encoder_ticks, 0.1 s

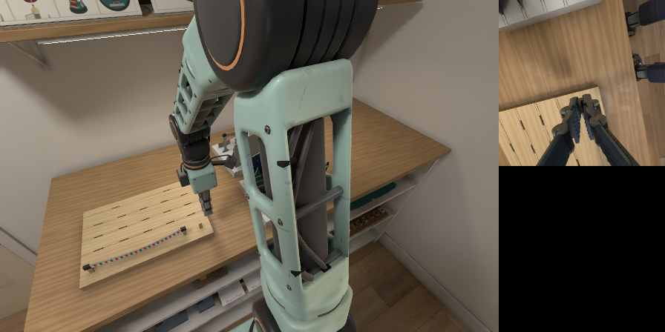R joints 1 13 6 124 -2 43 -84, 407 29 101, 0 0 -100, -100 0 0, 7. Torso joints 344. Base. Head -27 43. Camera -6 98 636, 66 -33 -68, -45 -89 0
2062,2194,2117,3459,2029,2539,1093,7,344,0,0,2048,1743,2534

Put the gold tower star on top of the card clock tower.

2126,2188,2094,3431,2037,2575,1001,0,344,0,0,2048,1744,2534
